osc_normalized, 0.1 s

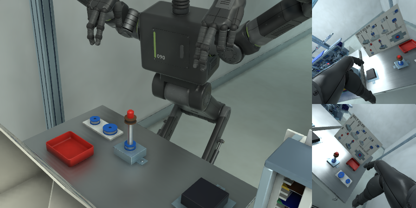R 435 -36 279, 0 0 -100, 100 0 0, 96, tips 15 -12 123, 24 105 124, 6 106 125, -10 39 70, -21 39 62. L 487 294 311, 0 0 -100, -100 0 0, 96, tips 15 12 123, 23 -106 124, 6 -106 125, -10 -40 67, -21 -39 60. Camera 1181 540 588, -76 -42 -49, -50 86 5

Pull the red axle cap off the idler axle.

[0.021, -0.006, -0.025, 0.001, -0.010, 0.041, -0.95, 0.001, 0.036, 0.006, 0.001, -0.044, 0.000, 0.001, -0.038, 0.000, 0.000, 0.000, 0.000, 0.000, 0.000, 0.000, 0.022, -0.046, -0.016, -0.004, 0.003, -0.014, -0.95, 0.000, -0.035, 0.006, 0.000, 0.044, 0.000, 0.000, 0.038, 0.000, 0.000, 0.000, 0.000, 0.000, 0.000, 0.000]
